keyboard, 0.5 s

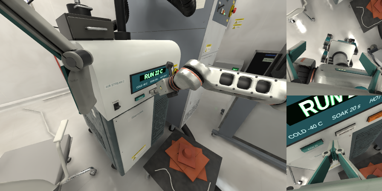R 58 265 478, -39 62 68, 87 0 49, 0. L -150 80 100, 0 100 0, 100 0 1, 144. Camera 1194, 0 51 86, 100 0 0

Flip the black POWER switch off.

R> a87 r37 s80 i2 q15 j2
